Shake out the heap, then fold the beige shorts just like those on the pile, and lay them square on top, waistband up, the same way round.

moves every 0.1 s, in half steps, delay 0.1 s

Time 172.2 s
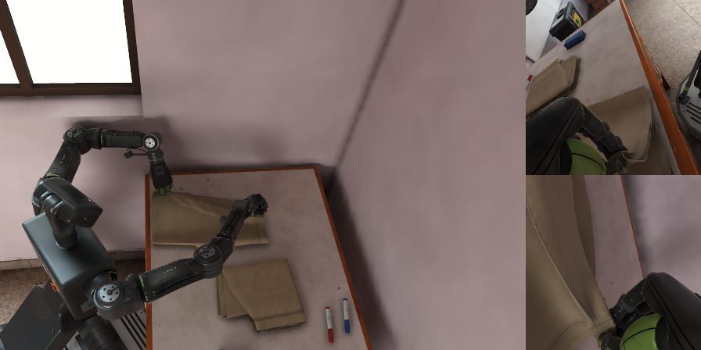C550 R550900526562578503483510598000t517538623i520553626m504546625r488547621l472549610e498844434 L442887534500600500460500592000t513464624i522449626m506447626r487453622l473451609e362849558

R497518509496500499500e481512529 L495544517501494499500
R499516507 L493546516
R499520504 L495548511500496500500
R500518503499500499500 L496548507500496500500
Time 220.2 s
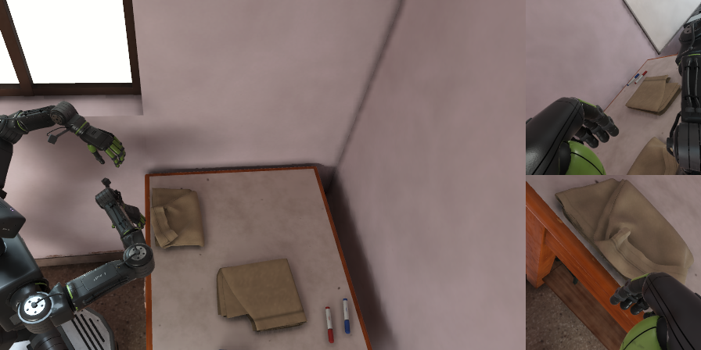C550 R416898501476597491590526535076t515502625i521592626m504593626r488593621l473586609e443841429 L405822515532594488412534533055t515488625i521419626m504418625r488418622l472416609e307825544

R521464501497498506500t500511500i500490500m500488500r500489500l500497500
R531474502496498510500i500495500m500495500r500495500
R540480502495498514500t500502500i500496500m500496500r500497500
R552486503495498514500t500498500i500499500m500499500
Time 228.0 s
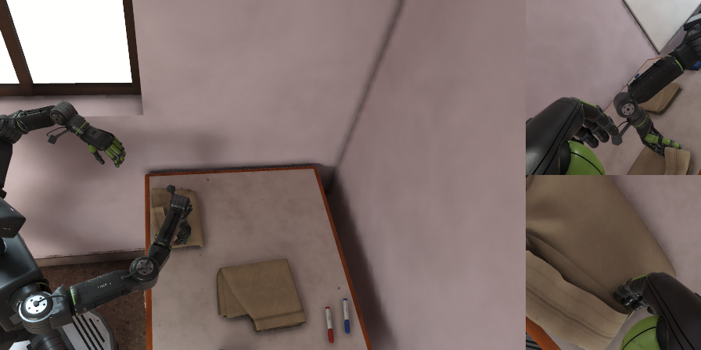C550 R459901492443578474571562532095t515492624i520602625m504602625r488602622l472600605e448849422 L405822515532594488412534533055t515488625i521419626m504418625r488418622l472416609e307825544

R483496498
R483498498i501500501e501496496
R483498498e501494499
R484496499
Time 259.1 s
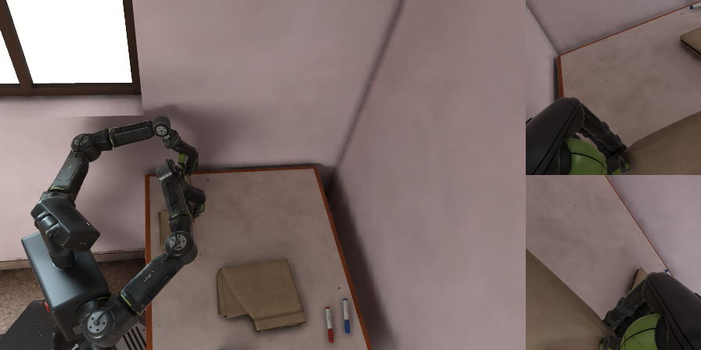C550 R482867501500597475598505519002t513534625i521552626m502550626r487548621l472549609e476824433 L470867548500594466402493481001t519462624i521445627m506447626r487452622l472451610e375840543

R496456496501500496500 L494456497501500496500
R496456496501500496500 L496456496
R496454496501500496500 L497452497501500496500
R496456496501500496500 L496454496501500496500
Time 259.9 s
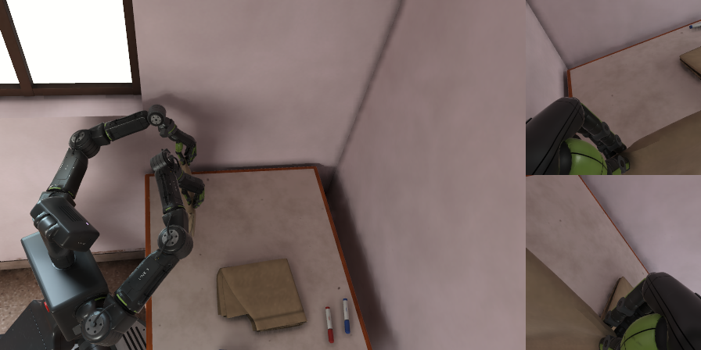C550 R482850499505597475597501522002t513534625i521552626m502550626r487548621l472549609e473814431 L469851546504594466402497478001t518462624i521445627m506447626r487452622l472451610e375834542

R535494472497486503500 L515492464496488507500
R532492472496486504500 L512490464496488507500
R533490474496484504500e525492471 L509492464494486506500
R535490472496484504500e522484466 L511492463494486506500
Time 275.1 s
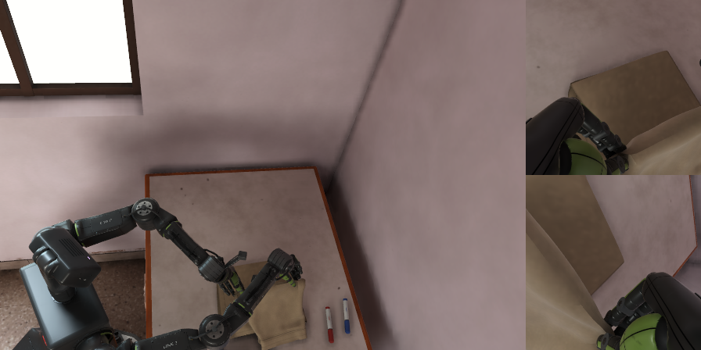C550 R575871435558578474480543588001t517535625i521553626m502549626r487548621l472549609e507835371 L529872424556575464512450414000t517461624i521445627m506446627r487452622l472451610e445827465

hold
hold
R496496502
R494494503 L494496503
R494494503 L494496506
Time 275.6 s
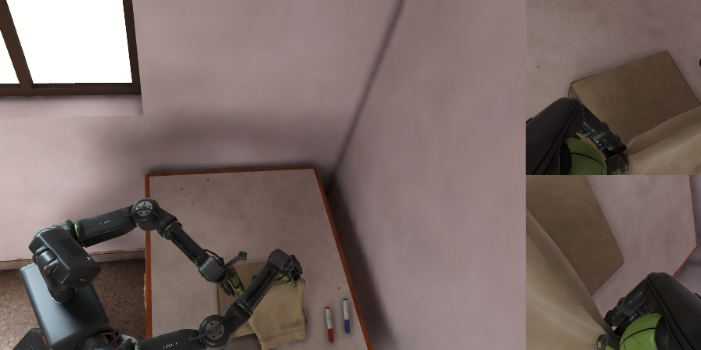C550 R575872434558578474480543588001t517535625i521553626m502549626r487548621l472549609e507835371 L529872424556575465513450414000t517461624i521445627m506446627r487452622l472451610e445827465

hold
hold
hold
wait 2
R492504511501500499500 L493504513503500500500
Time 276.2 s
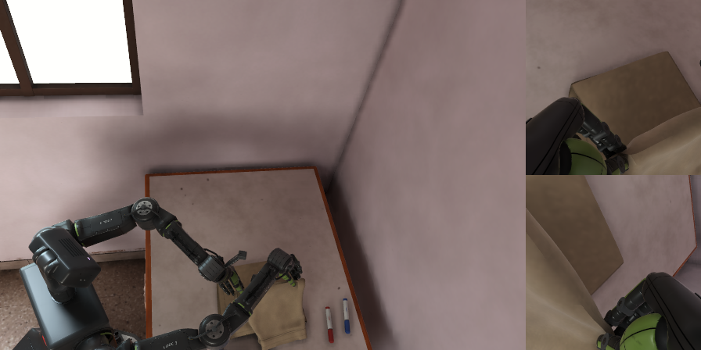C550 R575871435558578475480543588001t517535625i521553626m502549626r487548621l472549609e507835372 L528872425556575465513450414000t517461624i521445627m506446627r487452622l472451610e444827465

R489512523504500498500 L492512526506500503500
R489516529506500500500 L492516531507498504500e499514510
R492516526506500500500 L492514528506498503500e500522511
R491516524 L491514527506500503500e500524514
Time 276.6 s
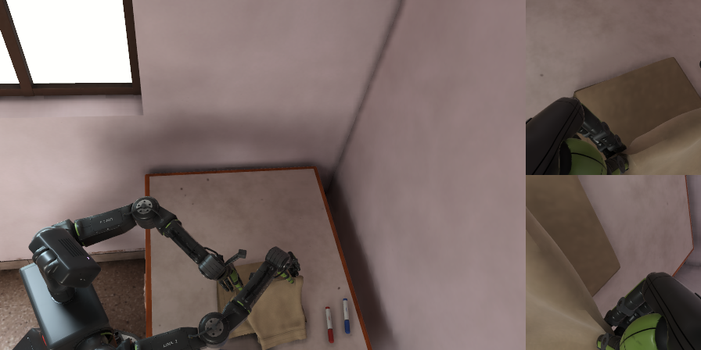C550 R574874440558578477481541589001t517535625i521553627m502549626r487548621l472549609e506836374 L527875430555577468514454412000t517461624i521445627m506446627r487452622l472451610e444828467

R489516523504498498500 L491516527509500503500e497512511
R489516523506498500500 L491516527507500501500
R491518521507498498500 L492516526506500503500
R491518524506498497500 L493518524e500524511
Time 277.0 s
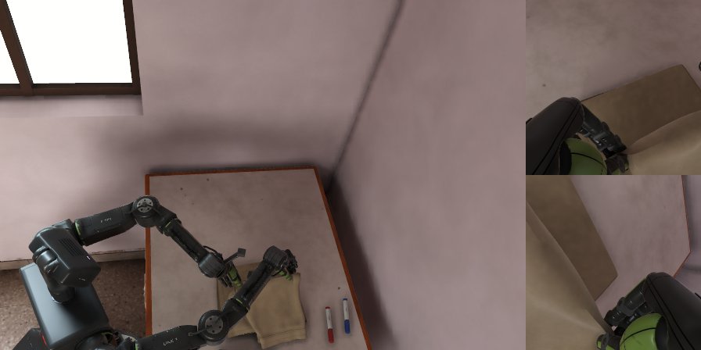C550 R573879445558579480480538590001t517535625i521553627m502549626r487548621l472549609e506839376 L526879436553580472515458410000t517461624i521445627m506446627r487452622l472451610e443831471

R491520524506498497500 L491520524504500501500e500534514
R489520523506498497500 L491520524
R489520520 L492520523503500500500
R491520521506500497500 L492520523504500501500
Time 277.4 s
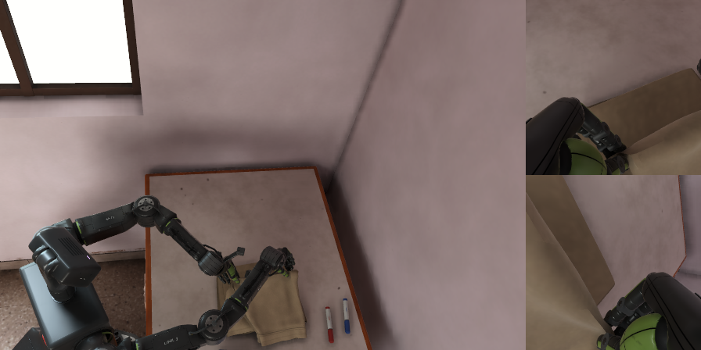C550 R572884450560578484480535592001t517535625i521553627m502549626r487548621l472549609e505842378 L525884441552581474515461409000t517461624i521445627m506446627r487452622l472451610e442836474

R489520523506498497500 L491518521
R491518521506498497500 L492518523501500501500e493518513
R491516521506498497500e495510511 L492518523503500503500e495528511
R489514520506498497500 L492514520504500501500e497528509
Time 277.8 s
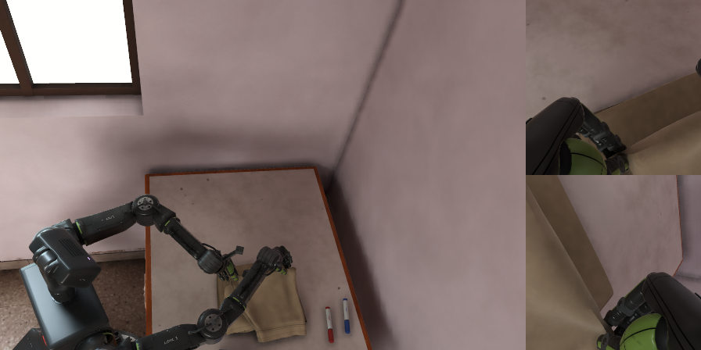C550 R571889455561578487480532593001t517535625i521553627m502549626r487548621l472549609e504845380 L524889446551583475515463408000t517461624i521445627m506446627r487452622l472451610e441839477

R492508520 L493510521e496512510
R490518519504500498500 L492516520503500500500
R489514520506500497500 L492514520504500501500
R490510519504498496500 L492512520
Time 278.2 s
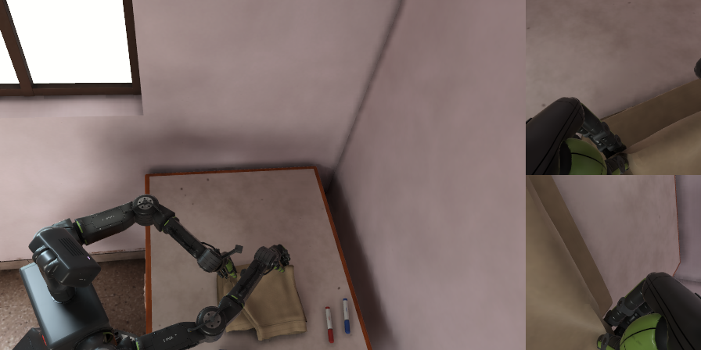C550 R570892460563577490480529594001t517535625i521553627m502549626r487548621l472549609e503847382 L523893450550583477515466407000t517461624i521445627m506446627r487452622l472451610e440843480

R492510517503498497500 L492510520501500501500
R490510519504498498500 L492510520501500501500
R490510519506498497500 L493510519504500501500
R492508517506500497500 L493508519
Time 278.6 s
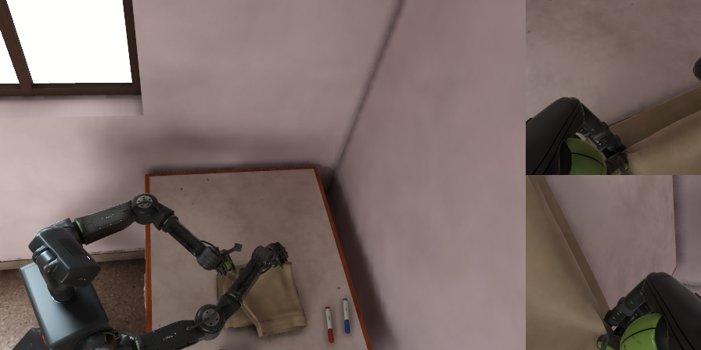C550 R568895464564576493479527594001t516535625i521553627m502549626r487548621l472549609e502849384 L522896455549585479516468407000t517461624i521445627m506446627r487452622l472451610e439844482

R492506514504500498500 L495506517501500501500
R493502507 L495502511
R494500503
hold
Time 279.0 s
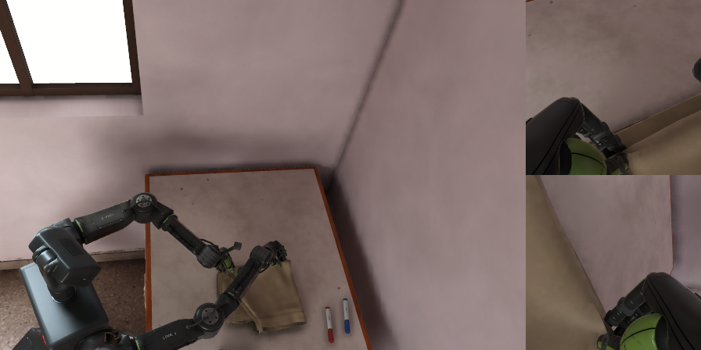C550 R568897467565576495479525595001t516535625i521553627m502549626r487548621l472549609e501850386 L521897458548585480516469406000t517461624i521445627m506446627r487452622l472451610e438845483

hold
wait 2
R497496497
R497498494
R496498496501500499500
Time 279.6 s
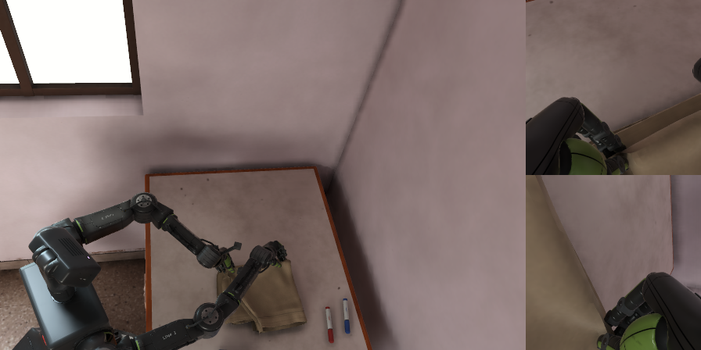C550 R568897467565576495479525595001t516535625i521553627m502549626r487548621l472549609e501850386 L521897458548585480516469406000t517461624i521445627m506446627r487452622l472451610e438845483

hold
hold
R497500503501500501500 L497500503504500501500
R496502507503500503500 L497502506507500501500
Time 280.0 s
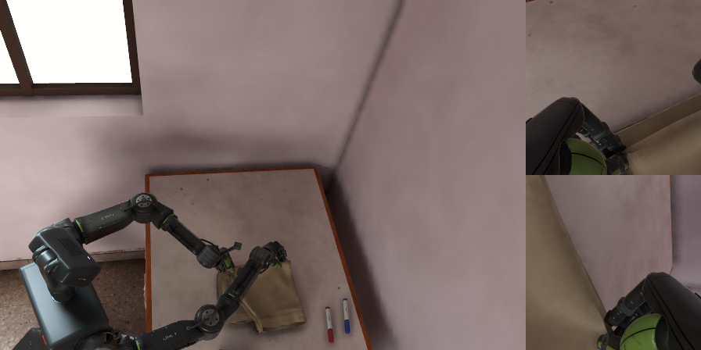C550 R568897467565575495479524595001t516535625i521553627m502549626r487548621l472549609e502851385 L521897458548585480516469406000t517461624i521445627m506446627r487452622l472451610e438845483

R493504510504500501500 L497504509509500503500
R493504510506500503500 L496506510509498503500
R494506506506500503500 L496508507510498504500
R494506506506500503500 L494508506509498505500
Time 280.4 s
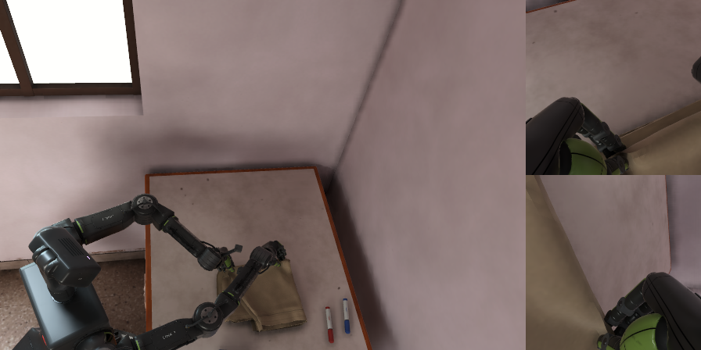C550 R568899469564577497479521596001t516535625i521553626m502549626r487548621l472549609e500852387 L521899460546587486517476405000t517461624i521445627m506446627r487452622l472451610e438845482

R496508504506500503500 L496508504509498505500
R494508503506500503500 L497510506509498505500
R494508503506500503500 L497510506507500504500
R496506502506500503500 L497508503506500503500
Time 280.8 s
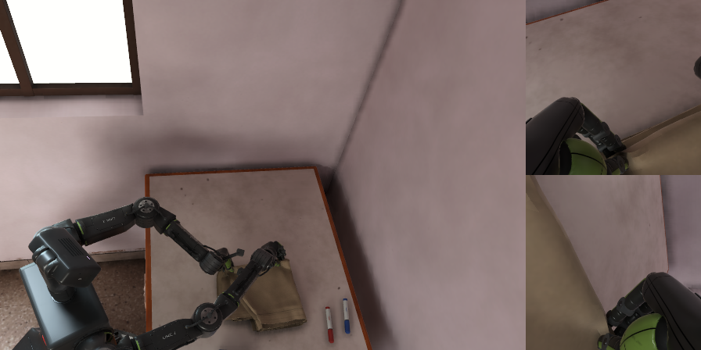C550 R567901470562578501479516596001t516535625i521553626m502550626r487548621l472549609e500853387 L521902461543590492519482403000t517461624i521445627m506446627r487451622l472451610e440846479

R494504500
R496502499 L499500501501500501500
L497500503
hold
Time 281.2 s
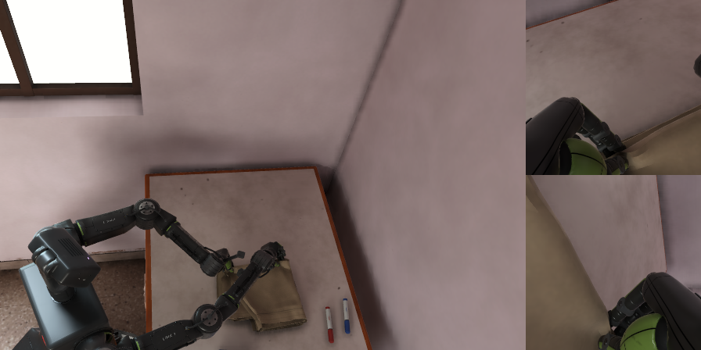C550 R567902470561579502479514597002t515535625i521553626m501550627r487548621l472549609e500854387 L521903461541591494519485403000t517461624i521445627m506446627r487451622l472451610e441846478

R497502500t505540480i497475488m504486492 Lt503463480
R496500502t503528488i498486493m503494495r500507502l498506501 L497498503t501476489i499516494m499505496r500494500l498494501
R496500504t501501498i500507500m502512499r499520502l498516502 L497498506t499501498i500493500m498488499r499484501l498481501
R494498506t500484500i500521500m501522499r498527500l500526501 L497496506t498520500i499481499m498480499r500476500l500474500
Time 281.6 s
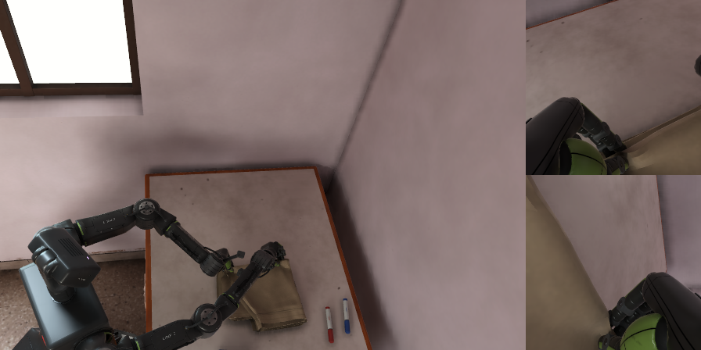C550 R567902470561579502479514597003t515536625i520554626m503553627r487551622l471553610e500854387 L520903461541591494519485403001t517461624i522445627m505445627r487448623l471448610e441846478

R494496506t501479500i501520500m501519499r500520500l501520500 L496496507t497524501i498479499r501482499
R496494504t500478500i501520498m501516499r502509499 L494494506t498524501i499481498m500486499r502491498
R497494503t500489499i500508498r502505499l502507498 L496494504t499509500i500492499m500494499r501493499l501494499
R494494503t500498500i500503499m500504500 L497496503t500501500i500499500
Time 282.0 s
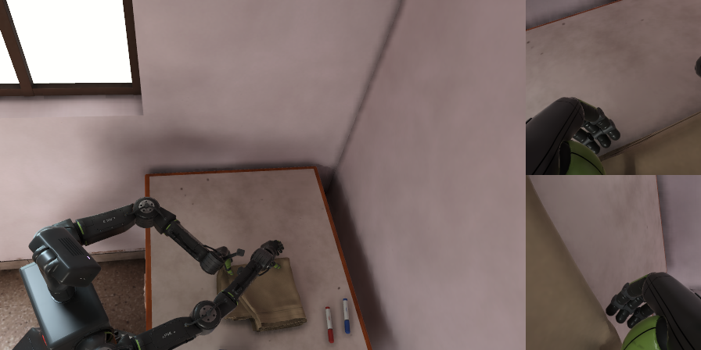C550 R567902472561579502478514597046t515515624i521577625m504575625r487574622l471575610e499854389 L520902463541591494519485403046t515485624i521423626m504424625r488427622l472424610e440846479

R494494503t500502500i500499500l501503499 L497496503i500501500
R496494502t500503500 L497496506
R494496503t500502500 L497496506
R493496504 L497496506
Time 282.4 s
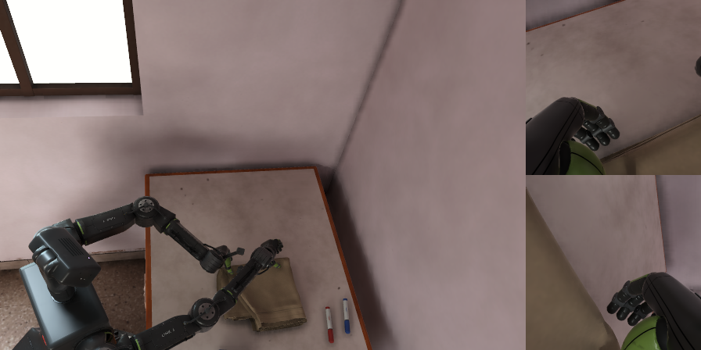C550 R567901473561579502478514597047t515516624i521577625m504578625r488577621l473579609e497854391 L520902464541591494519485403046t515484624i521423625m504423625r488422622l472421609e440846480

R494494503 L496496504
R494494503 L496496504
R494494503 L497496506
R494496503 L497494506e499490501
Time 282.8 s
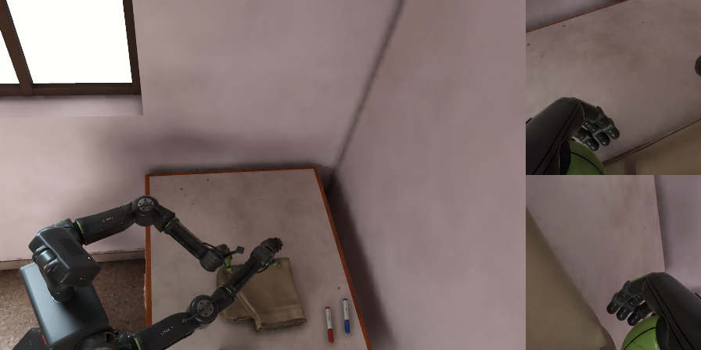C550 R567901474561579502478514597046t515517624i521577625m504577625r488577621l473579609e496853394 L520902465541591494519485403046t515484624i521423625m504423625r488422622l472421609e439846481

R494496503 L497494506e499490501
R494496503 L497496506
R494492503 L496494504
R494478500500502500500 L497478503
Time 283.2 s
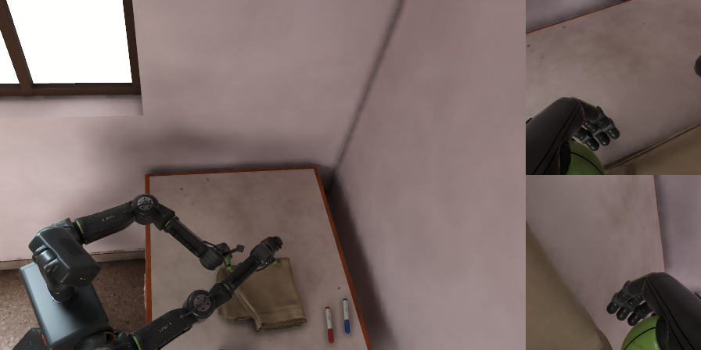C550 R567900476561579502478514597046t515517624i521577625m504577625r488577621l473579609e493852398 L520901467541591494519485403046t515484624i521423625m504423625r488422622l472421609e439844481

R491466497499502501500 L496466502497502500500
R491456495499502501500 L496458499
R491452495 L496456499497502500500
R491454495499504501500 L496454499497504500500
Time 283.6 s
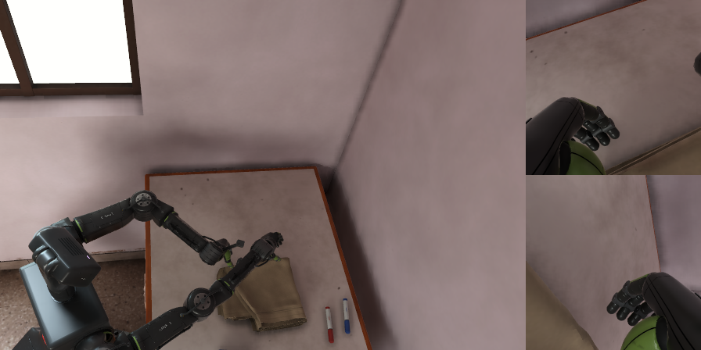C550 R566893476560580501480514597046t515517624i521577625m504577625r488577621l473579609e493849398 L519894467541591492518483403046t515484624i521423625m504423625r488422622l472421609e438841483

R491452495497506503500 L494452500496506499500
R489450495496506504500 L494448497491506497500
R490446490494508503500 L493448496490506496500
R490448485494508503500 L493448490490506496500e490476510
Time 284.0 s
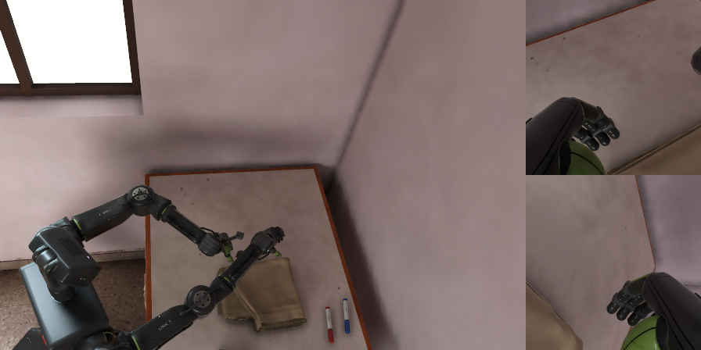C550 R565883475558581496483516597046t515517624i521577625m504577625r488577621l473579609e494843397 L518884466542590486514478403046t515484624i521423625m504423625r488422622l472421609e436837485

R488448480493508504500 L494446486489508497500e489474509
R490448473492510503500 L493446482489508497500e490476507
R488450472492510503500 L491450480489508497500
R492454470493508504500 L492452479490506496500
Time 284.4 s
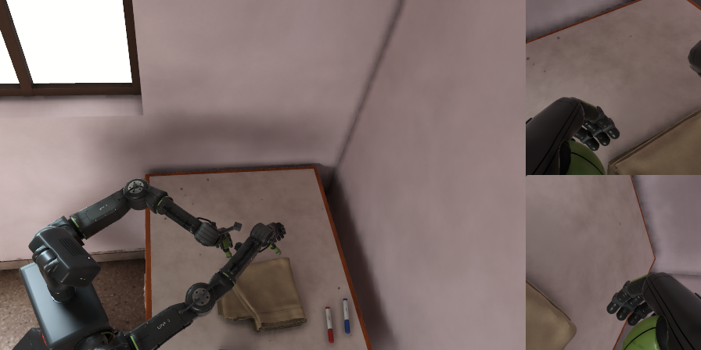C550 R563872471556582488490521597046t515517624i521577625m504577625r488577621l473579609e494837397 L517872463543587476508470405046t515484624i521423625m504423625r488422622l472421609e433831488

R491456472494508503500 L491456478490506496500
R491458469494508503500 L491458478491506497500
R492460468494506503500 L492460476491506497500
R491464469494506503500e504474484 L492462473491506497500
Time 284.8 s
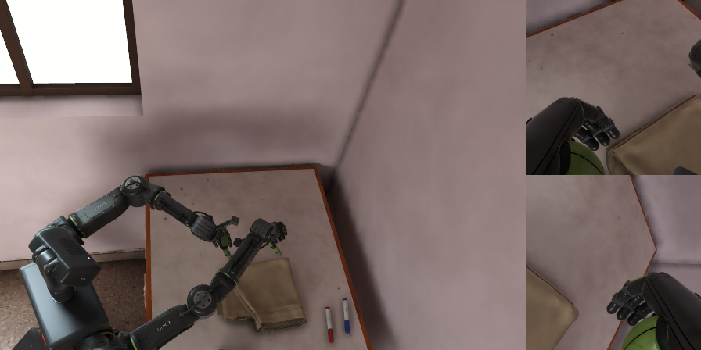C550 R562863465553583481495525597046t515517624i521577625m504577625r488577621l473579609e496832393 L516863458544584468503463407046t515484624i521423625m504423625r488422622l472421609e432828489

R491470472494506503500 L492468479493504499500
R493480482 L494480486496504499500
R496492493
hold
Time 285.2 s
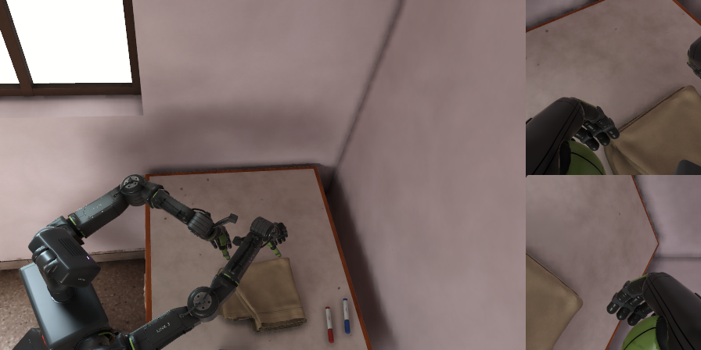C550 R561858460551583477497528596046t515517624i521577625m504577625r488577621l473579609e498827389 L515858454544582463499459409046t515484624i521423625m504423625r488422622l472421609e432826488

hold
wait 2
L497498497
L498498496
hold
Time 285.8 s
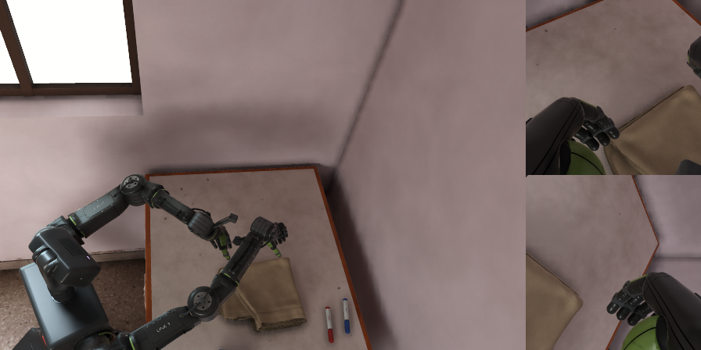C550 R561858460551583477497528596046t515517624i521577625m504577625r488577621l473579609e497827389 L515858454544582463499459409046t515484624i521423625m504423625r488422622l472421609e431826488

hold
hold
R492488479502508504500 L489490506501510501500
R488480458503516508500 L480484512504520501500
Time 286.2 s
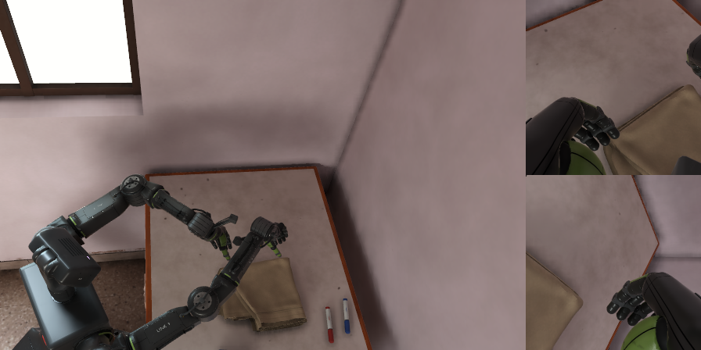C550 R560858460550584477498528596046t515517624i521577625m504577625r488577621l473579609e497827389 L515858453543582463498459409046t515484624i521423625m504423625r488422622l472421609e432826488

R488474447504518510500 L479482513506524500500
R486476448503518511500 L480484512506526500500
R486476448503520511500 L479484513504526501500
R486476448503520511500 L478484515504528501500e478492520
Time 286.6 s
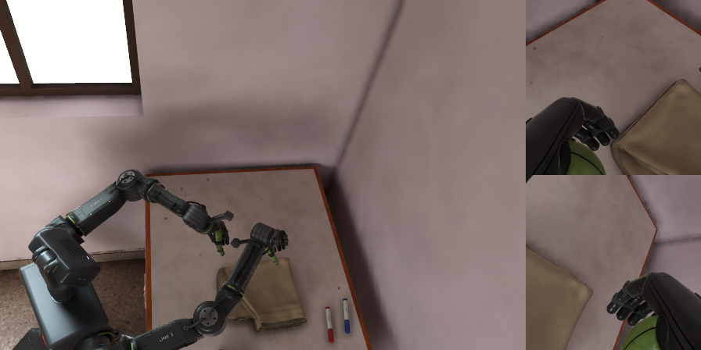C550 R558853449540588473509525596046t515517624i521577625m504577625r488577621l473579609e503825378 L510854456535584459482463409046t515484624i521423625m504423625r488422622l472421609e427826493

R485474444503520511500 L478484515506528500500
R482474441505522513500 L478482515507530501500
R479476438503522514500 L478482512507532501500
R477476437503522514500 L478482512507532501500
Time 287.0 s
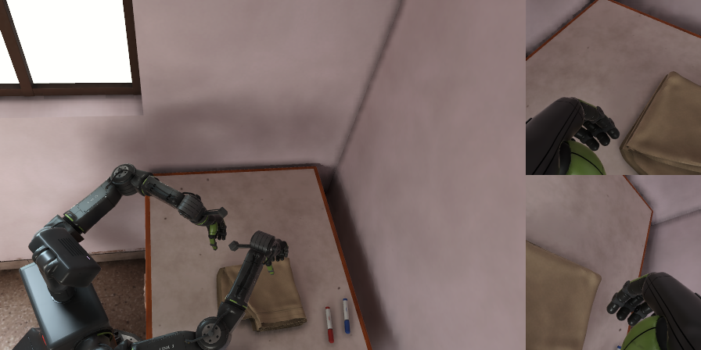C550 R554849436527592471522523595046t515517624i521577625m504577625r488577621l473579609e506823365 L505851460524586456462467414046t515484624i521423625m504423625r488422622l472421609e422824497

R477474434503524514500e505488446 L479482513507532501500
R476476433505526515500e503486445 L479480513507534501500
R473476433507524515500 L478480512507536501500
R470478433509522514500 L479482510506536500500
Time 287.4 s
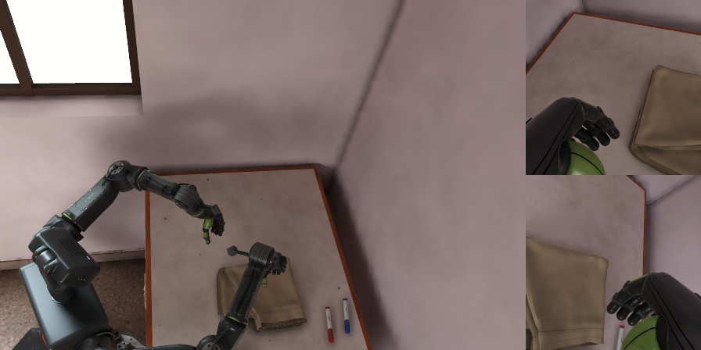C550 R548844421511595471537523590046t515517624i521577625m504577625r488577621l473579609e507821352 L501848462512589456441471425046t515484624i521423625m504423625r488422622l472421609e418824501

R469478429510524513500 L479482510507536498500
R467478430513524512500 L480482509506536497500
R466480431513522512500 L479484508506534497500
R465480433510522513500 L480484509506534497500
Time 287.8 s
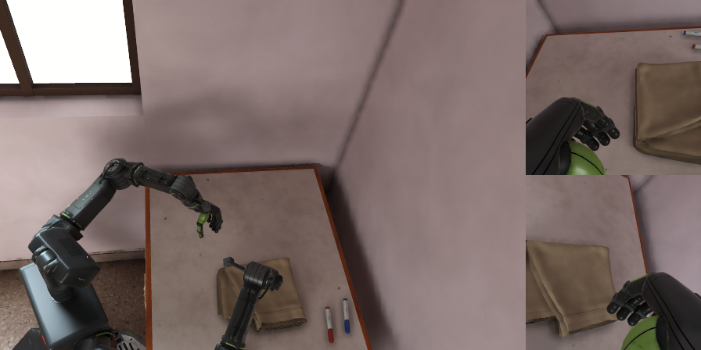C550 R541840406498598480550519584046t515517624i521577625m504577625r488577621l473579609e507823336 L496844464501591459422475442046t515484624i521423625m504423625r488422622l472421609e415825504

R463482434510520513500 L482484507506534497500
R465482436510520513500 L483484509504532496500
R465484439510520513500 L483486506503532497500
R465484441509518511500e476506441 L485488505504530498500e492496503
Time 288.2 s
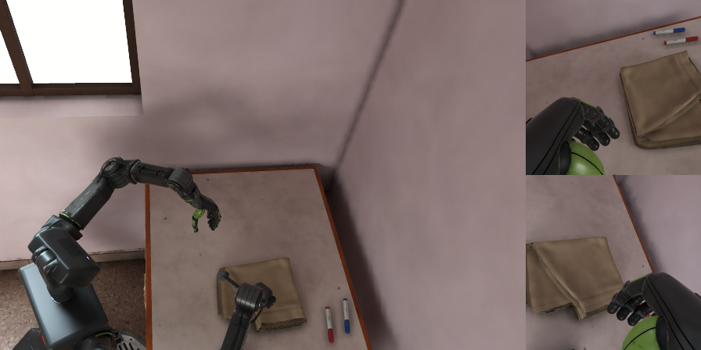C550 R533837392486598489561517577046t515517624i521577625m504577625r488577621l473579609e504825321 L493841466493593463410479463046t515484624i521423625m504423625r488422622l472421609e412826506

R465486444509518511500 L486488506506528497500e494496503
R465488447510518510500 L485486505504528496500e497502503
R465490450509516508500 L486488503503528497500
R465490453507516510500 L487490505504526498500
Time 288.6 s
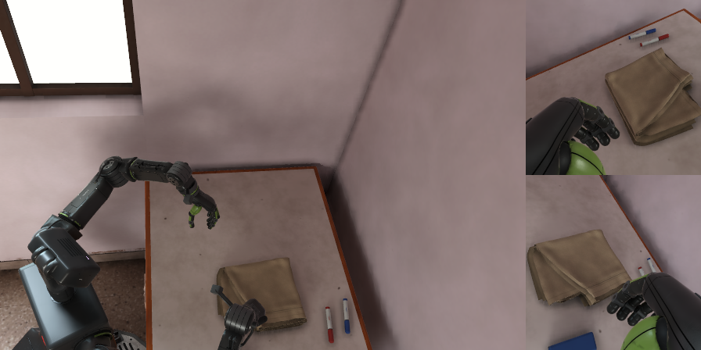C550 R526835380478598500570516569046t515517624i521577625m504577625r488577621l473579609e498828308 L490839467487594469403481483046t515484624i521423625m504423625r488422622l472421609e411826506

R465490453507516510500 L489490503504524498500
R468492455509514508500 L490490502503522497500
R478492474 L492492500501514499500
hold
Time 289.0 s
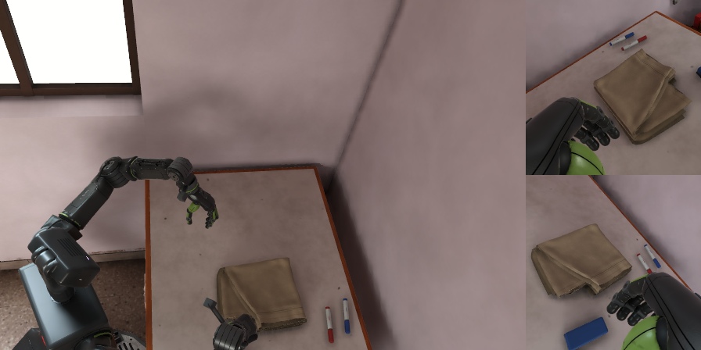C550 R519833371472596509576516563046t515517624i521577625m504577625r488577621l473579609e492831298 L488837468483595474402483500046t515484624i521423625m504423625r488422622l472421609e411826506

R499498501499500501500
L499500504
hold
hold
